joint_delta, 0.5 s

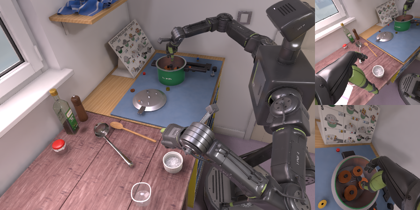R joints 105 56 -103 92 62 -95 100, 539 -402 176, 0 0 -100, 42 -91 0, 36, tips 15 21 125, 24 72 125, 6 72 125, -10 40 66, -21 39 60. L joints 51 76 -18 100 110 -89 1, 404 351 281, -17 -30 -94, -86 50 -1, 96, tips 15 12 123, 23 -106 124, 6 -106 125, -10 -40 66, -21 -39 60. Torso joints 451. Base. Camera 364 814 877, 17 -72 -67, -98 -17 -7

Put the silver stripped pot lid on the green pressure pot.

R483396521438511470538547t500477500i500523500m500523500r500500499l500500500 L501499500499500500500500t500500500i499500500m500500500r500500500l500500500
